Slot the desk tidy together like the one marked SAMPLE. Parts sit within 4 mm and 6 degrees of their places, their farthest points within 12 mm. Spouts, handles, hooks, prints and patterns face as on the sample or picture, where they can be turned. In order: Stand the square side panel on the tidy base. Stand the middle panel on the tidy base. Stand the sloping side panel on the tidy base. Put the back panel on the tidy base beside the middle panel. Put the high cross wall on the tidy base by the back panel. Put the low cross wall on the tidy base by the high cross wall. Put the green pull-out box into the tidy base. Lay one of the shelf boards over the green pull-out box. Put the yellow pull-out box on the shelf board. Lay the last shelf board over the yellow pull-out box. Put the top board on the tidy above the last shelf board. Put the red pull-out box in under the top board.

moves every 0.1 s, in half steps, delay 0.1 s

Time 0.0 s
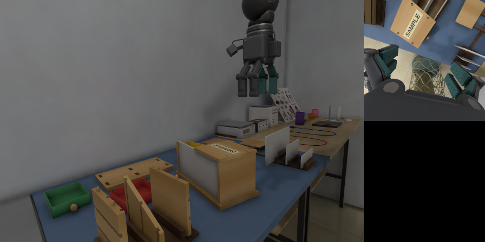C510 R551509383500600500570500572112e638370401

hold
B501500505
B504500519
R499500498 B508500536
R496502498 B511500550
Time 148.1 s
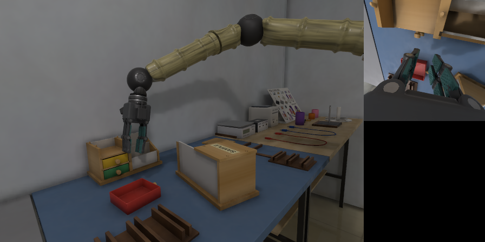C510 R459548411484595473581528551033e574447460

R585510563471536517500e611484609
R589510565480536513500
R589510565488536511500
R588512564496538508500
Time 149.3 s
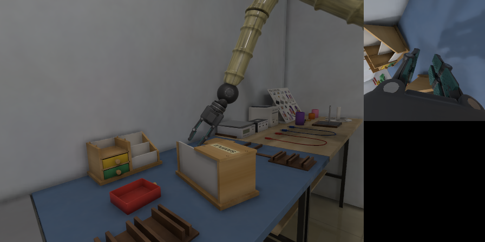C510 R515556452440580500578559477033e598400452

R589512568523544506500
R590514570521544506500
R590514570516542506500e451520441
R588512567513540506500
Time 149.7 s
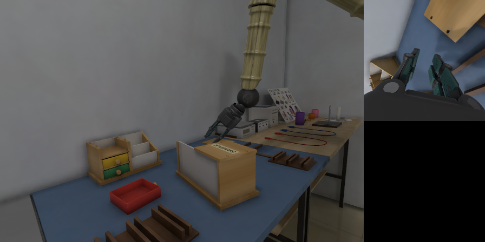C510 R537558470442574535562568461033e585399430

R580512559508536504500
R569514550504530502500
R552518538500522500500
R528526520500512500500e488524518
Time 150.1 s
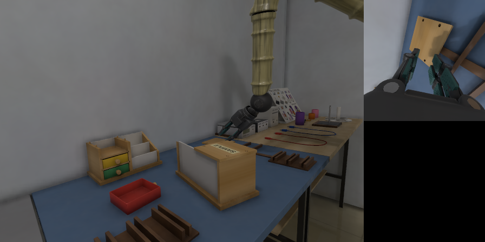C510 R554561482450570551549572450033e583402433

R512524507500506500500e485524510
R504514502e489516502
Re496504498
hold
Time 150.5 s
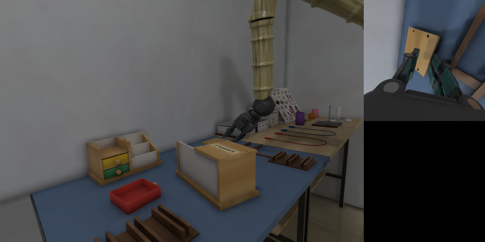C510 R557565484452570553547571448033e581406435

hold
hold
hold
hold
R497510502
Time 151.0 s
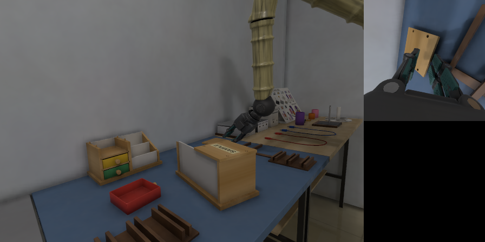C510 R557565484452570553547571448033e581406434

R493520507499498498500
R489520512
R485512517
R482504517
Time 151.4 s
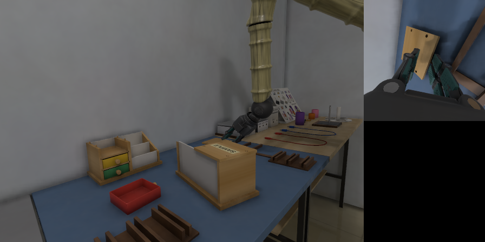C510 R555568486452571552548571448033e580409437

R479500519
R480500521e494504499
R481500522501500502500e493506497
R487498513510500508500e486516497
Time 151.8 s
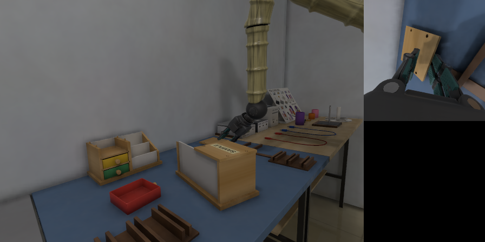C510 R550569491452571552548571448033e580410438

R494494506518500517500e476528492
R500490500529500526500
R504490495536500532500
R506492494532500529500
